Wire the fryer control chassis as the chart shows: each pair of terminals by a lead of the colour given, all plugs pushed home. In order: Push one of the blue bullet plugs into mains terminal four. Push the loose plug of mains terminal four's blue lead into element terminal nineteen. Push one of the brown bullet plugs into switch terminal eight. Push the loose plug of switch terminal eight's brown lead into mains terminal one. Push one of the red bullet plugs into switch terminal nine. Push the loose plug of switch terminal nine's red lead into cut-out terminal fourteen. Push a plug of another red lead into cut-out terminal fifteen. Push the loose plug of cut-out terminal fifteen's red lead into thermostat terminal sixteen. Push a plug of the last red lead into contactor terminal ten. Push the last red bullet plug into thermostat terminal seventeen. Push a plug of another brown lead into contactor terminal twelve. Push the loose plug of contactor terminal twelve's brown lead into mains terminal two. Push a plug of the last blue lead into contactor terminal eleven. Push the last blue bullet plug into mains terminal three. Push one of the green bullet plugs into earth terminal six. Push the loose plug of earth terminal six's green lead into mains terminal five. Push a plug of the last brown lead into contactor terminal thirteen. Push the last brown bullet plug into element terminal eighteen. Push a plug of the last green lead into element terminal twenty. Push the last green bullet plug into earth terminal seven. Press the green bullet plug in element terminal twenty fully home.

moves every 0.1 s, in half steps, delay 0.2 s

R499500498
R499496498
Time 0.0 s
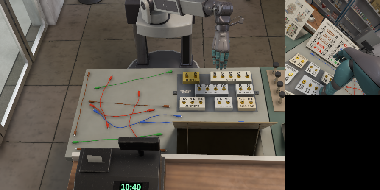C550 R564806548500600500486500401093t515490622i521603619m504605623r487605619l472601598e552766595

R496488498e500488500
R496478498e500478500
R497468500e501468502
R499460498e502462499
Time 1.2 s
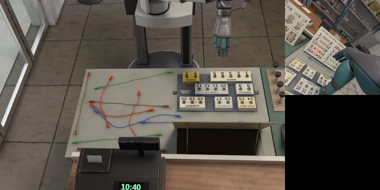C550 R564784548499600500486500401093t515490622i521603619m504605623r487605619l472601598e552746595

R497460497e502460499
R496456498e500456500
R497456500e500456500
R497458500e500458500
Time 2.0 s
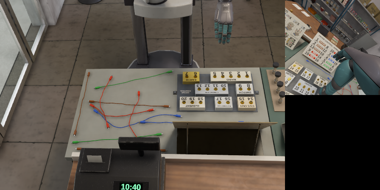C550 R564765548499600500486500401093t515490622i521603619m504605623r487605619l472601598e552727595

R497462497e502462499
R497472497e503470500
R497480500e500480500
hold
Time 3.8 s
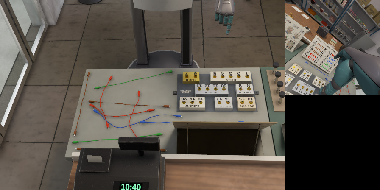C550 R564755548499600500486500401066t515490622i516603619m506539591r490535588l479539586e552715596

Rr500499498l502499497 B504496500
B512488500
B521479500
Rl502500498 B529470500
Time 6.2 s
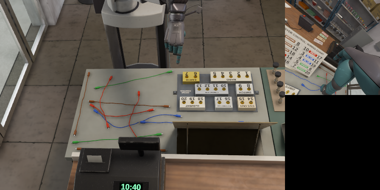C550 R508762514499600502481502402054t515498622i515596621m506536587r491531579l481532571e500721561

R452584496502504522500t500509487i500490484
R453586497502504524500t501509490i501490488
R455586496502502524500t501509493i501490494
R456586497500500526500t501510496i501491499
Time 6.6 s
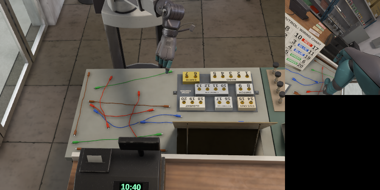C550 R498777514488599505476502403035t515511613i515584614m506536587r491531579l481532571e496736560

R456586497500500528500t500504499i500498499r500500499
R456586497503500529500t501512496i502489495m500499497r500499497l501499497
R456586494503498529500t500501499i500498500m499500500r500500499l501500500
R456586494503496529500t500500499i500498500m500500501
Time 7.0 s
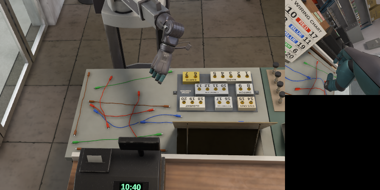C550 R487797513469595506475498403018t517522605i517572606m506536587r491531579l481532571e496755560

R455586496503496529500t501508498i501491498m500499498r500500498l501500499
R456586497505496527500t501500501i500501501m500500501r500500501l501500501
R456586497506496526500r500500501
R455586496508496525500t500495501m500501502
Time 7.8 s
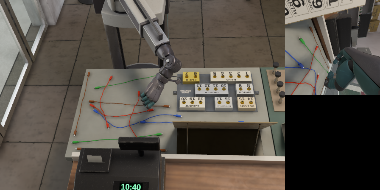C550 R466837512430571510482496402012t517526604i518569605m506536587r491531579l482532571e493795557

R489540499505498506500
R497522500504500502500
hold
R497500500
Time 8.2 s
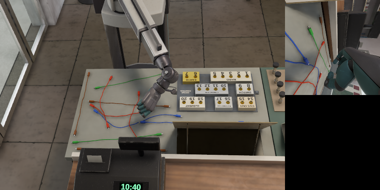C550 R460849512424564512484500401012t518526604i518569605m506536587r491531579l482532571e491807556

hold
hold
R499500498
hold
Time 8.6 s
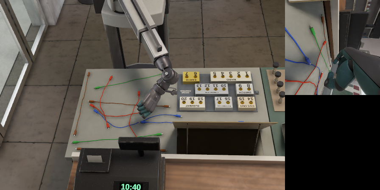C550 R460850512424564513483500401012t518526604i518569605m506536587r491531579l482532571e491808556

R497500497
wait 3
R496516498t499498500i499503500
R494536499
R493550498
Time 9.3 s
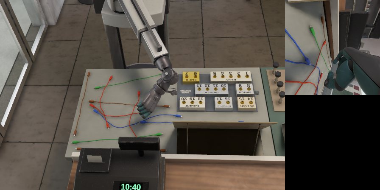C550 R460850512424564513483500401012t518526604i518569605m506536587r491531579l482532571e491808555

R492556496
R493550498
R494536499
R496518498
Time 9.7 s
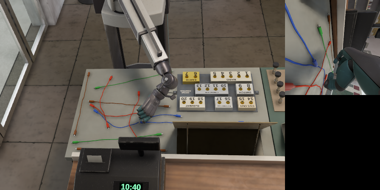C550 R459860511424564513483500401016t517524604i517572605m506536587r491531579l482532571e490817555

hold
hold
hold
hold
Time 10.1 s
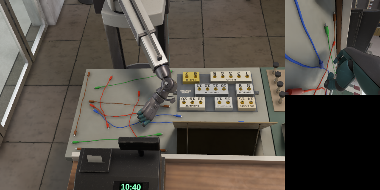C550 R458865511424564513483500401016t517524604i517572605m506536587r491531579l482532571e490821554

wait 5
R503514503500508500500
R508528506500516500500
R507536505500516500500
R503536500500514500500
R500528500
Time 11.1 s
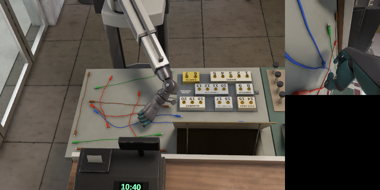C550 R459868512425564517477500403016t517524604i517572605m506536587r491531579l482532571e492824553

R500518500
R497508500
hold
R499502498
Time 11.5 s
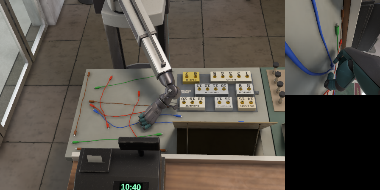C550 R460874513426564522471500404016t517524604i517572605m506536587r491531579l482532571e493829550

hold
Rt501501500i500499500
R499502498500500497500t501505500i501495500
hold
R499504498500500497500
R497504500500500497500i501495499
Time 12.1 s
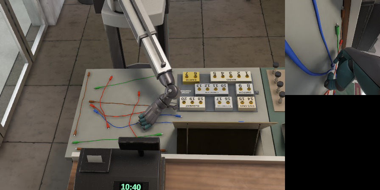C550 R460874513426564522471500404015t517524604i517572605m506536587r491531579l482532571e493829550

R497504500500500497500
R497504500502500496500t501502500
R497504500502500496500i501495500
R498504501500500497500t500502500
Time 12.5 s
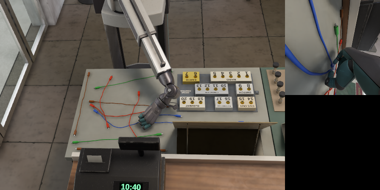C550 R460874513428566521471499404009t517529604i517568605m506536587r491531579l482532571e493829551

Rt500503501
Rt500503500i501495499
hold
Rt500502500i501495499
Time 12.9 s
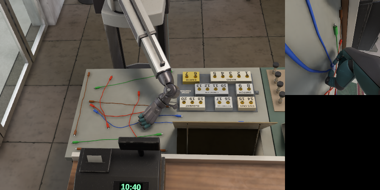C550 R460874513429567521471500404005t517531604i518566605m506536587r491531579l482532571e492828551

R497504500t500502500i501495499
R497504500502500499500t500502500
R497504500500500497500t500502500i501495499
Rt500502500
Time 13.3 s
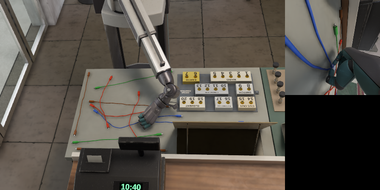C550 R460874513429567521471500404000t517534604i518563605m506536587r491531579l482532571e492828551

Rt500501500i500499500
Rt501504497i501495497m500499498r500500497l501500498
Rt501508495i502491495m500498496r500499496l502499497
Rt501510494i502488493m500498496r500499496l502499496
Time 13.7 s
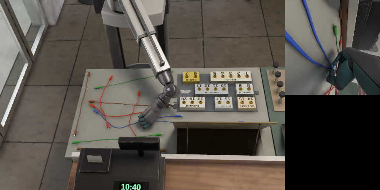C550 R460874513430568521471500404000t517535604i518561604m506536587r491531579l482532571e492828551

Ri502489494m500498496r500499496l502499496
Rm500498496r500499496l502499496
Rt501509495m500498496r500499496l501499496
R497502500t501510495i502489494m500499496r500499496l501499496
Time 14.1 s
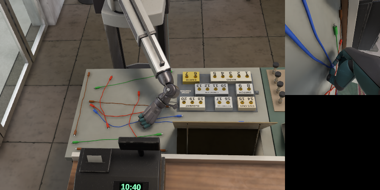C550 R460874513430568521471500404000t518537603i519560603m506534583r491530575l483531566e492828551

R497496500m500499496r500499496l501500497
R499486498m500499496r500499496
R503472497t501508496i502490495m500499496r500499496l501501498
R506466498t500505498i501494497m500499496r500499496
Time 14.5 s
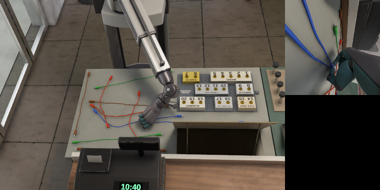C550 R460874513430568521471500404000t518538603i519559603m507532578r492529570l484529561e492827551

R504476499t500504498i501495497m500500497r500500496l500501499
Ri501495497m500500497l500501499
Rm500501498r500500497l500501499
Rm500501498r500500497
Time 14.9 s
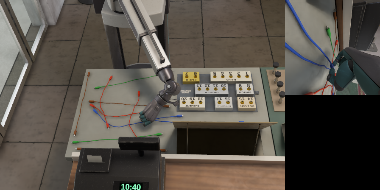C550 R461868513430568521471500404000t518537604i519559604m507531573r492528567l484530558e493822551

R499496498499500498500
R505476496496498495500
R512454495495498491500
R521434493495496481500
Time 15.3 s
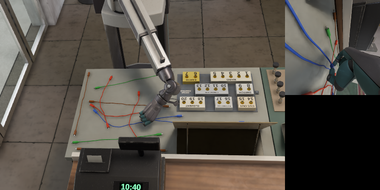C550 R461868513430568521471500404000t518537603i519559604m507532570r492528565l483531557e493822551

R528422490494494471500
R529418489492494465500
R528418487492494462500r500501498
R527422485492492462500t500506497i501493496
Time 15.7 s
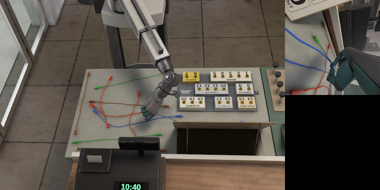C550 R465857511437576517473499404000t518537603i519559604m507532570r492528565l483531557e492807553

R527426488492490465500t501507497
R527428488492490465500t501508496i502491495
R525428487491490464500t501509495i502490494
R524432488489492465500t501510495i502489494
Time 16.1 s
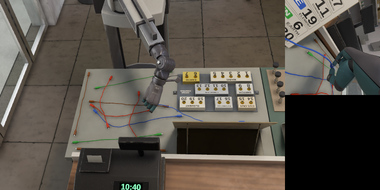C550 R474838508463592508480500402000t518537603i519559604m507532570r492529564l483531557e486787555

R525432490488490463500i502489493
R524432488488490463500t501511494
R524432488488490466500
R524434488486490467500
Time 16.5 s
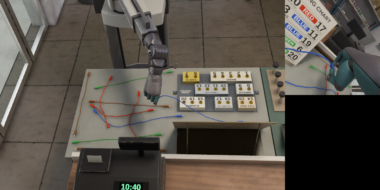C550 R480824506485599500486498401000t518537603i519559604m507532570r492529564l483531556e479773558

R524432488485490466500
R525430490483490464500
R525430490483492464500
R525428487485492466500
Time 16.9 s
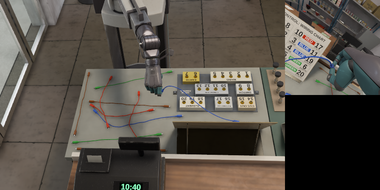C550 R487809503511599489492490401000t518537603i519559604m507532570r492529564l483531556e473764560

R527430485483492467500
R528426487482492466500
R534426488482492466500
R545432486485490466500
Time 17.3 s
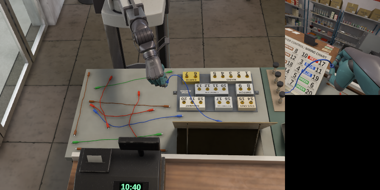C550 R495793500537591479495480402000t518537603i519559604m507532570r492529564l483531556e468758561

R558442486487490469500
R559462487491490474500
R558478488495490478500
R552488491496492483500
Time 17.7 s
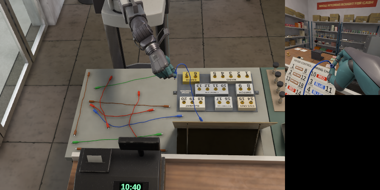C550 R505777497559576472495469405000t518537603i519559604m507532570r492529564l483531556e469754560

R548494492499494486500
R545496494500494487500t501508496i502492495
R544498497498494488500t501505498i501495497m500500499
R543502498500494490500
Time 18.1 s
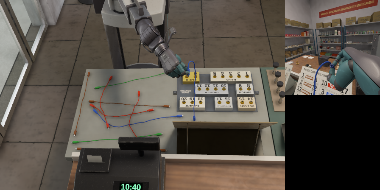C550 R520772494572564474496466406000t518537603i519559604m507532570r492529564l483531556e475755556

R539506504502494493500
R533516514502496496500
R519524523502496499500
R509528529503496500500
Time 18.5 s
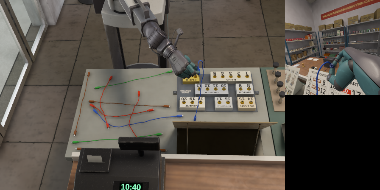C550 R530772495578559478499466406000t518537604i519559604m507532569r492529564l483531556e482758555

R501530533506496501500
R499532537507498502500
R499534537505498503500
R499540543505496503500
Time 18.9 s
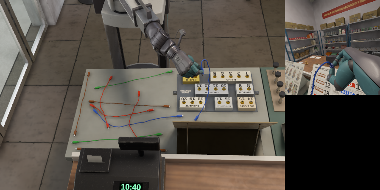C550 R534777500578559480501468405000t518537604i519559604m507532569r492529564l483531557e483762559

R499548552507496502500
R503558563508496504500
R509564570511494504500
R519566570511490504500t501506497i501494497
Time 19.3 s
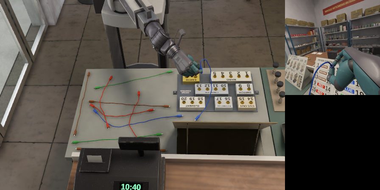C550 R534787512578561485503473404000t518537604i519559604m507532569r492529564l483531556e483768568

R531568568509488505500t501507496i502493496m500500501
R541566565511488507500t501508496i502492496
R545564561512488505500t501509495i502491495
R550564560512486505500t501510495i501490494
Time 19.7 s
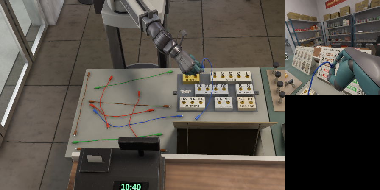C550 R539802528576564494510480403000t518537604i519559604m507532569r492529564l483531556e485778580

R551562559511486507500t501511494i501489493
R550562560511486507500
R548564564511486507500
R544562565509486505500
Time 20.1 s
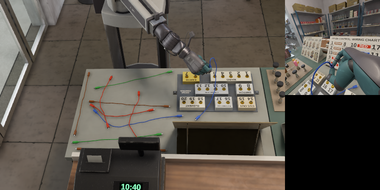C550 R550817542573568507520488403000t518537603i520559604m507532570r492529564l483531556e493786586

R541562568509486505500
R537562570509486508500
R535562570509484508500
R529564572510486510500
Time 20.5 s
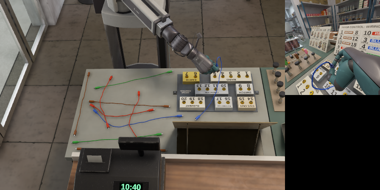C550 R561831558569570519530496405000t518538603i520559604m507532570r492529564l483531556e501795593

R522568573510488510500
R511572569510488510500
R505570556512490508500
R507558518508496506500
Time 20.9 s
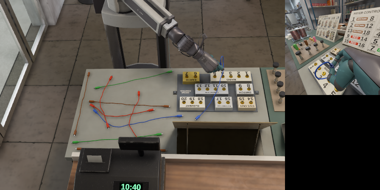C550 R567844573563572530539504408000t518538603i520559604m507532570r492529564l483531557e507804601

R507540484504500505500
R505520481t502510495i501490494m500500499
Rt502506497i500494496
Rt501505498i499495497
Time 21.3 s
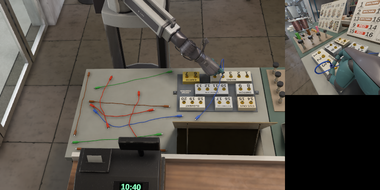C550 R569858581557573537543512410000t518538603i520559604m507532570r492529564l483531557e510812602

hold
hold
hold
hold
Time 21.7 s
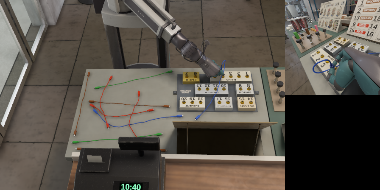C550 R569860580557573538543513410000t519537604i519559604m507532569r492529564l483531557e510813602

R499496498
hold
hold
R499500496
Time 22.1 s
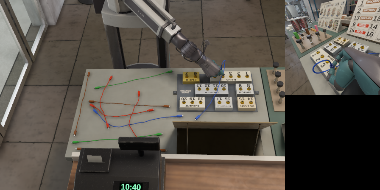C550 R570860580557573538543513410000t518537604i519559604m507532569r492529564l483531556e510813602

R507500484
R514500473
R511500478499500498500
hold
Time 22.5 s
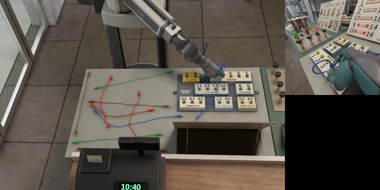C550 R570860578557573538543513410000t518537604i519559604m507532569r492529564l483531557e511813600

hold
hold
R499506498506502495500
R500512497510502490500
